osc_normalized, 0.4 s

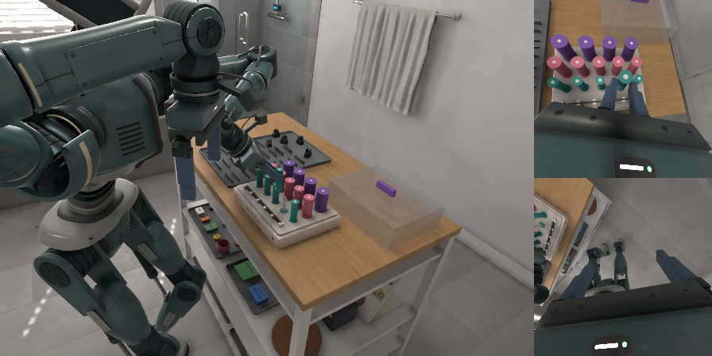R 349 -227 379, 0 0 -100, 0 -100 0, 110. L 420 116 181, 64 30 -70, 43 -90 0, 20. Base. Camera 518 -667 662, -12 84 -53, 98 18 5

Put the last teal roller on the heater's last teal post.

[0.000, 0.000, 0.000, 0.000, 0.000, 0.000, -1.00, 0.127, 0.070, -0.147, 0.010, 0.009, 0.014, 1.00, 0.000, 0.000, 0.000]
